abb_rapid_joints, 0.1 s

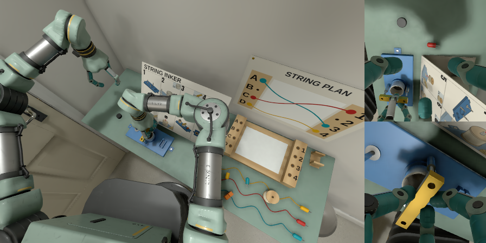R joints 95 5 -100 91 -111 95 -13, 450 62 94, -5 2 -100, -36 -93 0, 15, tips 0 -21 147, 9 9 144, -10 9 144. L joints 109 29 -98 66 -116 120 8, 601 229 258, 0 0 -100, 98 21 0, 60, tips 0 38 146, 33 -19 146, -33 -19 147. Torso joints 327. Base. Camera 208 -195 793, 40 14 -91, 15 -98 -8
T_ROB_R: MoveAbsJ [94.8,4.6,-99.9,90.8,-110.9,94.9,-12.7], vmax, fine, tool0;
T_ROB_R: g_MoveTo 15.0;
T_ROB_R: Set_thumb [0.0,-20.7,146.7];
T_ROB_R: Set_index [9.4,8.6,143.6];
T_ROB_R: Set_middle [-9.8,8.7,143.5];
T_ROB_L: MoveAbsJ [108.8,29.1,-98.4,66.0,-116.4,120.0,8.1], vmax, fine, tool0;
T_ROB_L: g_MoveTo 60.1;
T_ROB_L: Set_thumb [0.0,37.9,146.3];
T_ROB_L: Set_index [32.9,-19.1,146.4];
T_ROB_L: Set_middle [-33.0,-19.2,146.6];
Set_torso [326.9];
Set_base [0.0,0.0,0.0];

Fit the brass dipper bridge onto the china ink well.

T_ROB_R: MoveAbsJ [92.2,7.1,-97.8,89.9,-109.0,92.6,-15.1], vmax, fine, tool0;
T_ROB_R: g_MoveTo 0.0;
T_ROB_R: Set_thumb [0.0,-10.8,142.7];
T_ROB_R: Set_index [5.6,2.7,140.7];
T_ROB_R: Set_middle [-7.0,3.7,141.4];
T_ROB_L: g_MoveTo 59.9;
T_ROB_L: Set_index [33.1,-19.6,146.3];
T_ROB_L: Set_middle [-32.2,-18.6,146.5];
Set_base [0.0,0.1,0.0];
